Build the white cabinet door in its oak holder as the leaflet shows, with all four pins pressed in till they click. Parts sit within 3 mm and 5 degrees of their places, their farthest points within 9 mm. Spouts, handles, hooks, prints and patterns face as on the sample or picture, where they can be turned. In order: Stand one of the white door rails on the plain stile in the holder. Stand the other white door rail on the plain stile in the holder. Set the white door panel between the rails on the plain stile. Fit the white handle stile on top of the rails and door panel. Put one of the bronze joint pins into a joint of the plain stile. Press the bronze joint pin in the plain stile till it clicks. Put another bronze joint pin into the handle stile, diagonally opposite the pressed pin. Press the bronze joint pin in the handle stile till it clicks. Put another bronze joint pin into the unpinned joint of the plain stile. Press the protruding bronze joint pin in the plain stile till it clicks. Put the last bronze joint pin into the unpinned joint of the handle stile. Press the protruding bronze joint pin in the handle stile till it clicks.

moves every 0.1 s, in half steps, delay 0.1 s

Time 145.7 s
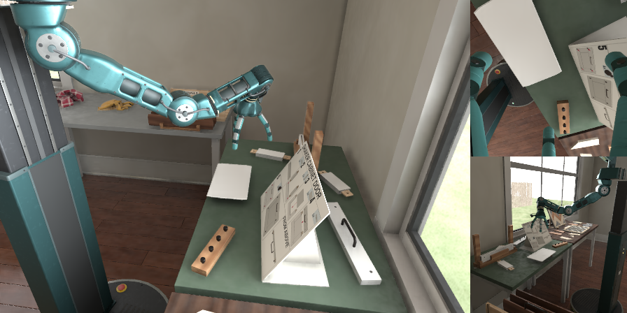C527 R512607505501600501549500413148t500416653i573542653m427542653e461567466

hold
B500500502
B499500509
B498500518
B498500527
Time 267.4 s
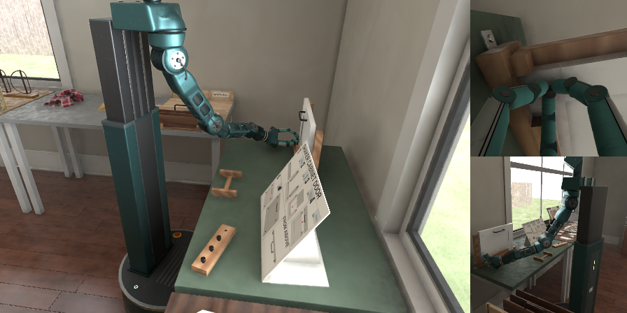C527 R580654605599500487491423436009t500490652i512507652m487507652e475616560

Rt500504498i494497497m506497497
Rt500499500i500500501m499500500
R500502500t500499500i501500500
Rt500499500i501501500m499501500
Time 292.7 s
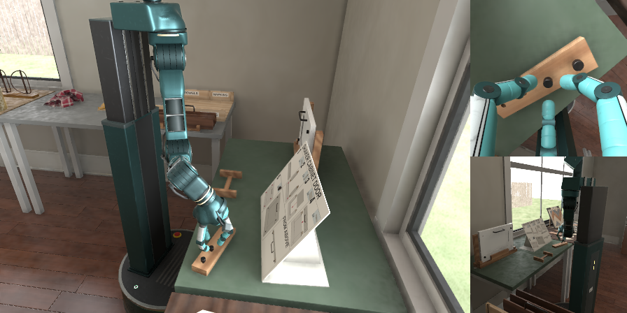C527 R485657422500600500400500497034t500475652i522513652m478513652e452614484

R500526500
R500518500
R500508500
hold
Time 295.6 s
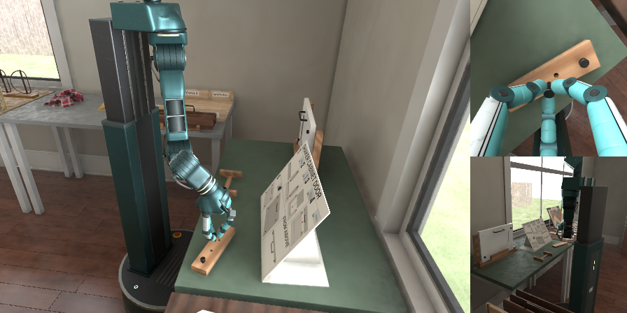C527 R488649425505599491401504489010t500488653i511506652m487508653e453616487

R549490562466470479500t500509496m511494494
R555486571463468476500
R557480579461466475500t500510495i490495495m513494493
R556474584461466475500t500511494i488494494m514493492
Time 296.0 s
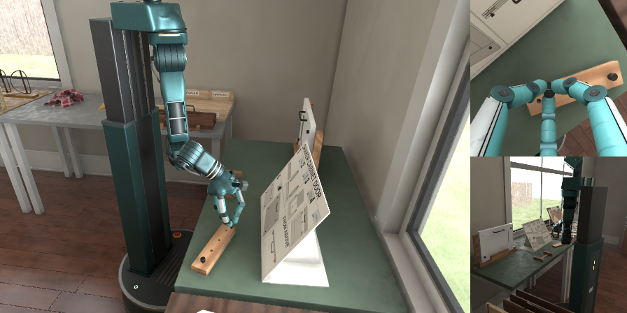C527 R500646438525592469407513465010t500489653i511506652m487507652e450624503

R554468587461466475500m515493492
R552462589462466473500i488494493m515493492
R552456593462466473500t500511494i488494493m515493492
R551452595462466473500i488494493m515493492
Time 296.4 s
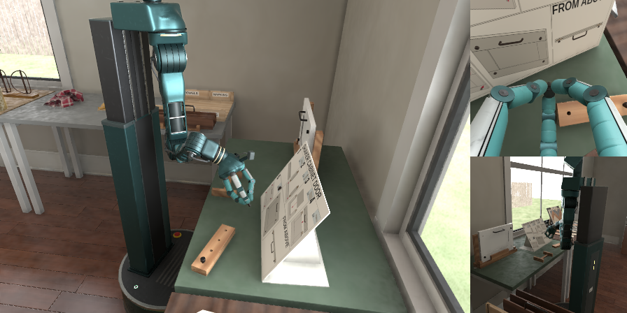C527 R513638457551573454423515438009t500489652i511506652m487507652e445628523

R549448593464466475500i488494494m515493492
R549448593464464475500i488494494m515493492
R552450593464464475500i488494494m515493492
R555456593464462475500i488494493m515493492
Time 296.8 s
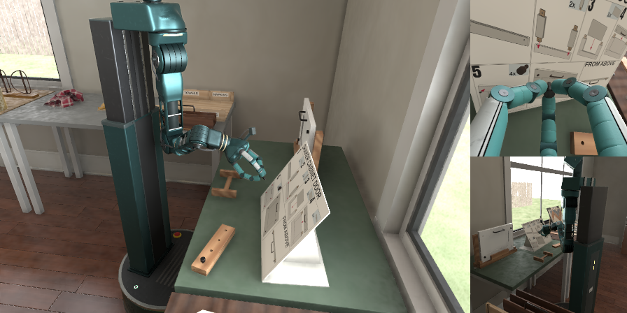C527 R526625480577545454446505416009t500489652i511506652m487507652e435628538

R559464593465460473500i488494493m515493492
R563476594467462474500i488494493m515494492
R566496593469464478500i488494494m515494492
R566516591471466479500i488494494m515494492
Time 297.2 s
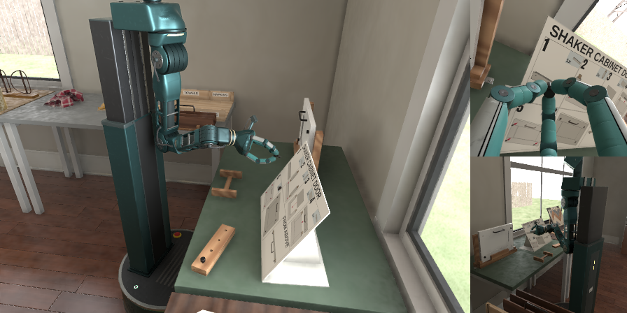C527 R538619498592522467468492406009t500489652i511506652m487507652e431628539

R559538583472472480500i488495494m515494492
R549560576474480484500i488495493m515494492
R537580568474486492500i488495493m515494492
R528592561472490495500i488495494m515494492
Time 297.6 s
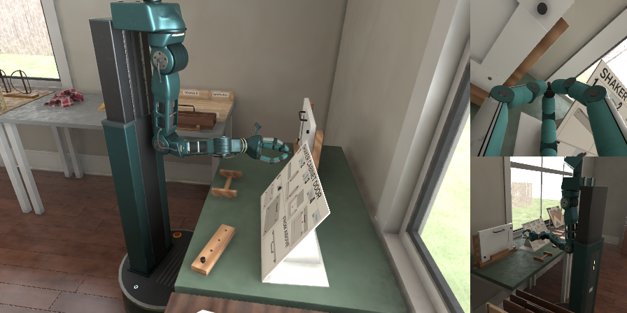C527 R550628516598504482483475405009t500489652i511506652m487507652e430628536

R519594550472492498500i488495494m516494492
R513590541476494500500i488495494m516494492
R514576529479496502500i488495494m516494492
R518560523482498504500i488495494m516494492
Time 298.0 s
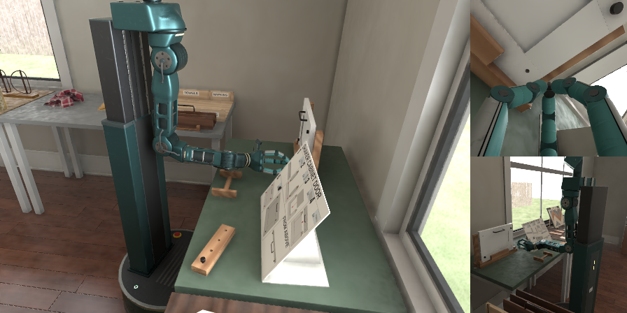C527 R554647527599499486487457410009t500489652i511506652m487507652e431628533

R528538512488498504500t500512494i488495494m516494492
R535520503493498503500i488495494m516495492
R533508499t500510495i490496495m514496493
R524504497t500508496i492497496m512497495
